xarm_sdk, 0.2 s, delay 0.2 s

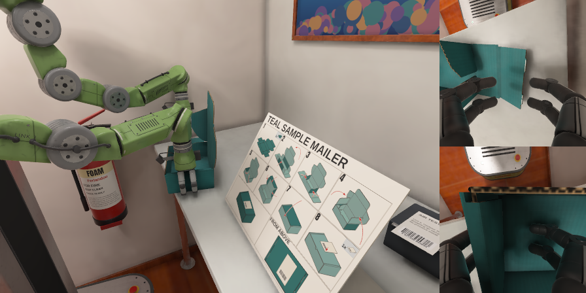R 439 37 1, 1 3 -100, 10 99 3, 50, tips 18 -33 131, 18 33 131, -18 33 132, -18 -33 132. L 488 375 70, -3 -23 -97, 12 97 -23, 49, tips 19 33 132, 18 -33 132, -18 -33 132, -18 33 132. Base. Camera 375 -710 490, 22 88 -42, 96 -27 -7
right.set_servo_cartesian([438.5, 37.2, 1.0, 178.2, 0.6, 174.1])
right.set_gripper_position(336)
right.move_thumb(18.4, -32.8, 131.5)
right.move_index(18.4, 33.0, 131.4)
right.move_middle(-18.4, 33.4, 131.6)
right.move_ring(-18.4, -33.0, 131.9)
left.set_servo_cartesian([488.3, 374.6, 70.3, -166.7, 0.2, 173.0])
left.set_gripper_position(333)
left.move_thumb(18.6, 32.7, 131.9)
left.move_index(18.4, -32.8, 131.8)
left.move_middle(-18.4, -32.8, 131.6)
left.move_ring(-18.4, 32.5, 131.6)
base.move(0.0, 0.0, 0.0)

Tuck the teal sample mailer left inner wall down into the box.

right.set_servo_cartesian([435.0, 33.9, -8.8, 179.6, 0.5, 174.4])
right.set_gripper_position(334)
right.move_thumb(18.4, -32.5, 131.2)
right.move_index(18.4, 32.5, 134.5)
right.move_middle(-18.4, 31.9, 132.6)
right.move_ring(-18.4, -30.6, 131.4)
left.set_servo_cartesian([486.8, 366.1, 24.8, -166.0, 0.2, 172.7])
left.set_gripper_position(334)
left.move_thumb(18.6, 32.8, 132.4)
left.move_index(18.4, -33.1, 131.9)
left.move_middle(-18.4, -32.7, 131.5)
left.move_ring(-18.4, 33.3, 131.8)
base.move(-0.1, 0.0, 0.0)
